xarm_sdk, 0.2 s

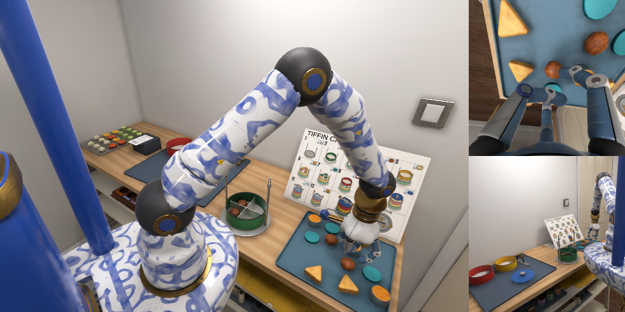R 478 -212 73, -1 0 -100, 100 -7 -1, 40, tips 0 23 116, 26 15 146, -27 16 147. Base. Camera -55 -352 648, 54 68 -50, 78 -63 0
arm.set_servo_cartesian([478.2, -212.5, 73.3, -179.6, -0.2, 86.1])
arm.set_gripper_position(240)
arm.move_thumb(0.0, 23.1, 115.9)
arm.move_index(25.6, 14.9, 146.4)
arm.move_middle(-27.4, 15.6, 146.8)
base.move(0.0, 0.0, 0.0)

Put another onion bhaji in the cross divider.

arm.set_servo_cartesian([478.9, -212.6, 59.6, -180.1, 0.0, 86.2])
arm.set_gripper_position(242)
arm.move_thumb(0.0, 23.1, 114.8)
arm.move_index(25.4, 14.9, 146.5)
arm.move_middle(-27.5, 15.7, 146.8)
